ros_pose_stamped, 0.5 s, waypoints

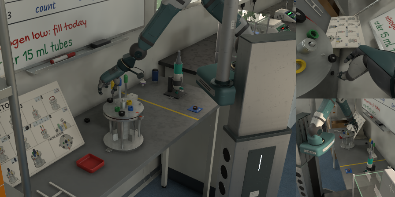R 224 581 204, 33 10 -94, -12 99 6, 23, tips 15 20 125, 15 73 125, 6 44 74. Base. Camera -1305 891 956, 85 -28 -45, -30 -95 2
pose: {position: {x: 0.2244, y: 0.5808, z: 0.2040}, orientation: {x: -0.056, y: 0.983, z: 0.040, w: 0.168}}
gripper: {position: 0.0232}
thumb: {thumb_x: 0.0154, thumb_y: 0.0204, thumb_z: 0.1245}
index: {index_x: 0.0154, index_y: 0.0735, index_z: 0.1251}
middle: {middle_x: 0.0062, middle_y: 0.0439, middle_z: 0.0743}
base: {forward: 0.0000, left: 0.0000, turn_left: 0.000}

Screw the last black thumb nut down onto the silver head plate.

pose: {position: {x: 0.2716, y: 0.6124, z: 0.1492}, orientation: {x: 0.182, y: 0.981, z: 0.067, w: 0.007}}
gripper: {position: 0.0236}
thumb: {thumb_x: 0.0155, thumb_y: 0.0202, thumb_z: 0.1246}
index: {index_x: 0.0153, index_y: 0.0737, index_z: 0.1250}
middle: {middle_x: 0.0061, middle_y: 0.0439, middle_z: 0.0744}
base: {forward: 0.0001, left: 0.0000, turn_left: -0.001}
